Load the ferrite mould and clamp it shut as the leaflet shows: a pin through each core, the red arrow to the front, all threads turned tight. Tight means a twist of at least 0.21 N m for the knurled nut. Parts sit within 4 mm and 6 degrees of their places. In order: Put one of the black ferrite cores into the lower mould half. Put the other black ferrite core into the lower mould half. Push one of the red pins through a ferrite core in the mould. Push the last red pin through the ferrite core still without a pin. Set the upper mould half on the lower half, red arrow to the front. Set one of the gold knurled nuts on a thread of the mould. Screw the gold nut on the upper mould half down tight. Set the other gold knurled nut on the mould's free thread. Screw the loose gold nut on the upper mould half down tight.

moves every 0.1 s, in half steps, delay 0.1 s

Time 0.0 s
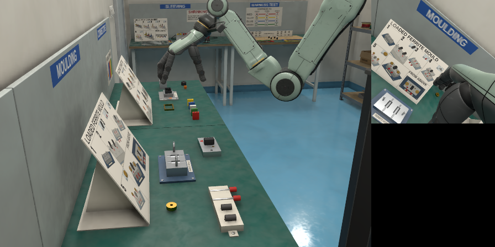C520 R497568554500600500401500485115t519487648i527625649m505626650r484626645e583570539

hold
Rm500498500
Ri497500500m500477498r500488501
Ri495500500m501448482r500451492
Ri493500499m502437455r502431465
Rm502456451r503443438
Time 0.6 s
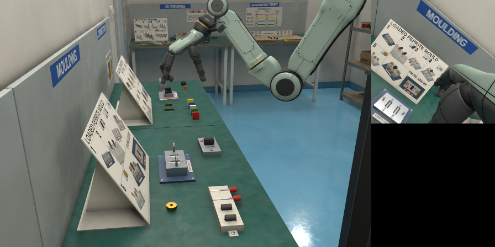C520 R497568554500600500401500485097t519487648i523624649m506583638r483589642e583570539

Rm502482467r504475447
Rm501496487
Rm500499493r500500492
Ri500501500m500500494
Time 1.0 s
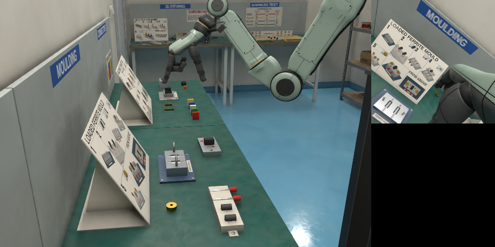C520 R497568554500600500401500485081t520487647i520621650m508552595r487548581e583570539

R501502494t500503501i500497500
R506508487t500507501i500493500
R511514474t500510501i500491500
R515522460t500510500i500491500
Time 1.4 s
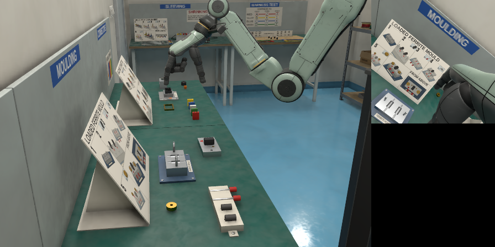C520 R498569552500600500401500485072t520493649i520615650m508552590r487548580e584570538

R519530446t500510500i500491500
R523536432500502500500t500510500i500490500
R526542422t500511500i500489500
R531546418t500511500i500489500
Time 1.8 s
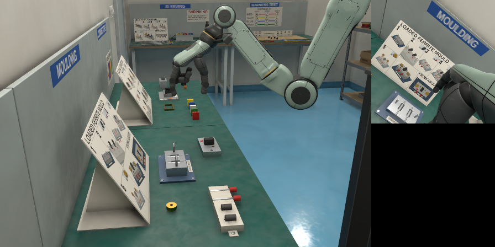C520 R502576539500600500401500486053t520506649i520602650m508552589r487548580e592574531

R531546418t500511500i500490500
R529546417t500510500i500490500
R529546417500502500500t500510500i500495500
R530546415t500509500i500495500
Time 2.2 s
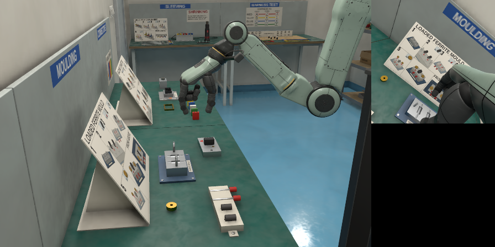C520 R509586520500600501401500486032t520519649i520589650m508552589r487548580e606578523

R530546415t500505499i500492499m500500499r500500499
R531546418497500501500t500499500i500499500m500500501r500501500
R531546418t500501500i500501500m500500501r500500501
R529546417t500506499i500495499m500501500r500500499
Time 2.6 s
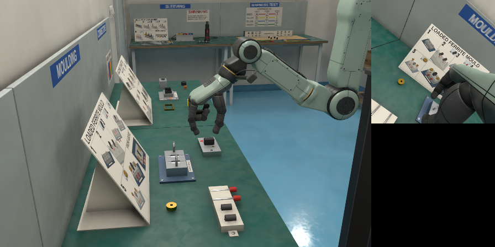C520 R515597502500600501401500487025t520525649i520585650m508552589r487549579e618580521

R529546417498502499500t501516497i502484497m500500496r500500496
R529548417t500501500i500499500m499500500r499500500
R530548415t500494501i499508501m500500502r500500502
R529546417499500502500t499492502m500500502
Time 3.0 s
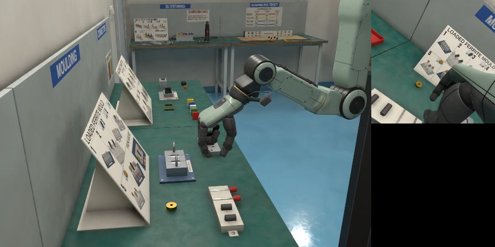C520 R522607483501600501401501489014t520532648i521579649m508552588r486548578e624580522

R528544423
R524542433
R517540452498502499500
R509540473
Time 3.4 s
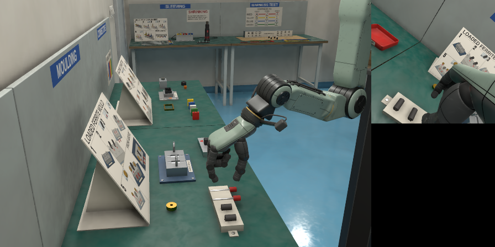C520 R527617467500600501401500489023t519527649i520586650m508552589r487549580e625580523

R504532489
R501522498
R500512500
hold
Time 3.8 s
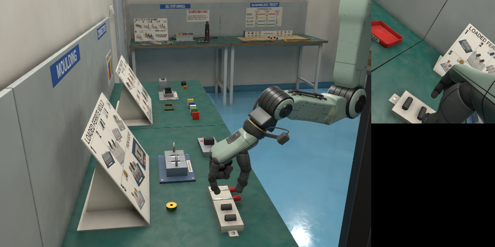C520 R528623464500600501401500490023t519527649i520586650m508552589r487549580e625580523

hold
R499500502
R500510504
R499520506
R498530508
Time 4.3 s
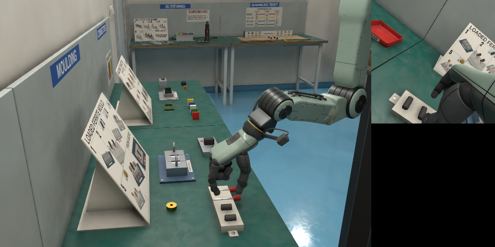C520 R528624465500600500401500489023t519527649i520586650m508552589r487549580e626580523

R498536508
R499538506
R500534504
R502524501499498502500
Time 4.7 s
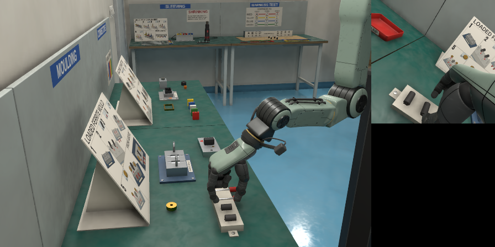C520 R527632466501600500401501489023t519527649i520586650m508552589r487549580e627580524

R500516500
R500508500
hold
hold
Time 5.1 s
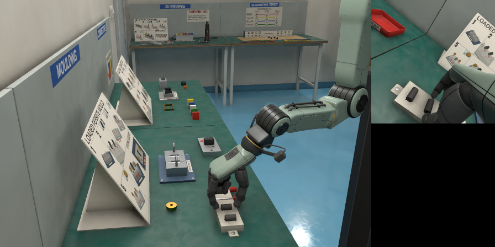C520 R527636467500600500401500489023t519527649i520586650m508552589r487549580e627580524

hold
Rt500506500i500498501
Rt500507500i500497501
Rt500507500i500495500
Rt500506500i500493500
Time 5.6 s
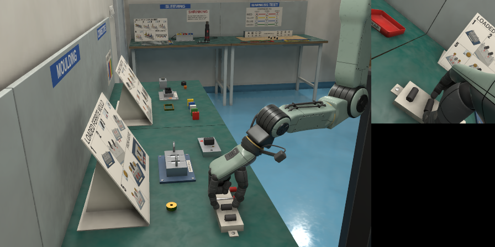C520 R528636466500600500401500489017t519532649i520584651m508552589r487549580e627580524

Rt500505500i501493500
Rt500500499i501494500
Rt500504499i500496499
Rt501508498i501493498m500500498r500500497
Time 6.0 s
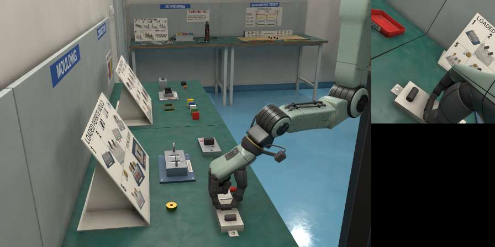C520 R528636466500600500401500489012t519534649i521579651m508552589r487549580e627580524

Rt501513497i501490497m500500496r500500496
hold
R500494500t501512497i501489497m500500496r500500497
R500484500m500500496r500500497
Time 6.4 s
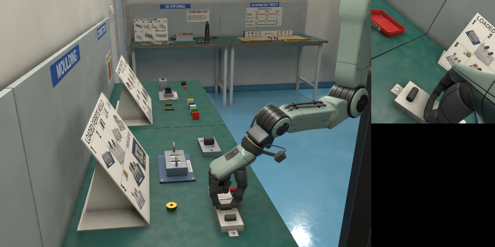C520 R528636466500600500401500489011t519536649i520578650m508552586r487549576e627580524

R500470500m500500496r500500497
R500452500m500500496r500500497
R496440507m500500496r500501497
R489436519
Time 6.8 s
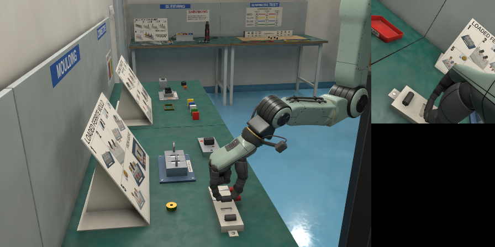C520 R527627467500600500401500489011t519536649i520578650m508553580r487549572e627580524

R478444540500500500500m500501497r500501497
R466462564501500503500
R459480580500500504500
R455492590m500501499r499502499
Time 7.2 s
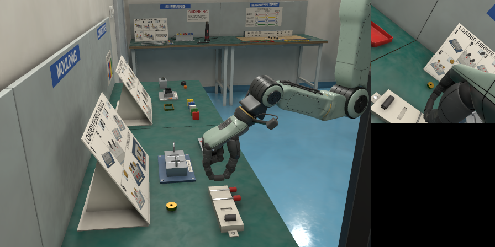C520 R522617477498600500401498488011t519536649i520578650m508554577r487550569e627580523

R453498593500502504500
R452500590501502505500
R452500590501500505500
R451500592501500505500
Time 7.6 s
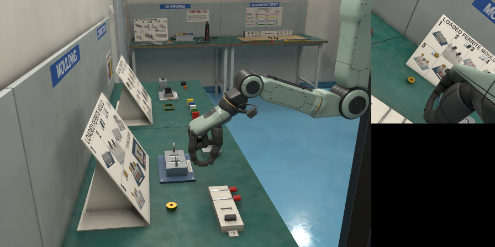C520 R511616498496600499401495489012t519536649i520578650m508554576r486552568e626580522

R453502593501502505500
R454500591501502505500
R454500591501500505500
R454500591
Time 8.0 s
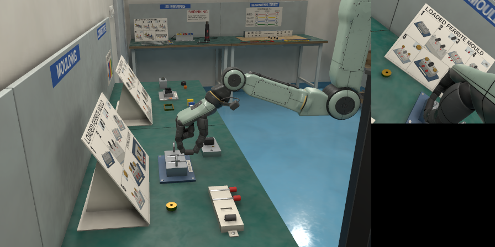C520 R501617518492600498401492489012t519536649i520578650m508555576r486552568e620580522

R453500589501500505500
R457500584
R465502570501502503500
R474506550501502503500
